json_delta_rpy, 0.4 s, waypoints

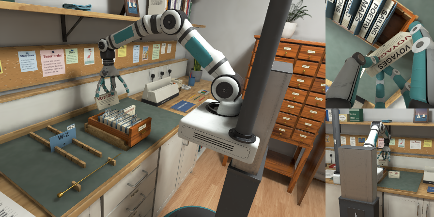R 673 44 1017, -17 4 -98, 90 -39 -17, 15, tips 0 -17 146, 89 -29 145, 8 13 145, -8 13 145, -89 -29 145. Base. Camera -107 855 1410, 44 -81 -39, -85 -51 10

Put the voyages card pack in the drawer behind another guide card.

{"arm": {"position": {"x": -4.0, "y": 40.5, "z": -14.8}, "rotation": {"roll": 5.3, "pitch": -1.4, "yaw": 20.8}, "grip": 0.00, "thumb": {"thumb_x": 0.0, "thumb_y": 28.7, "thumb_z": -21.2}, "index": {"index_x": 0.9, "index_y": 0.0, "index_z": 0.1}, "middle": {"middle_x": -4.0, "middle_y": -24.0, "middle_z": -14.0}, "ring": {"ring_x": 4.0, "ring_y": -25.0, "ring_z": -14.0}, "little": {"little_x": 0.0, "little_y": -0.2, "little_z": -0.2}}, "base": {"forward": 0.0, "left": 0.6, "turn_left": 0.0}}
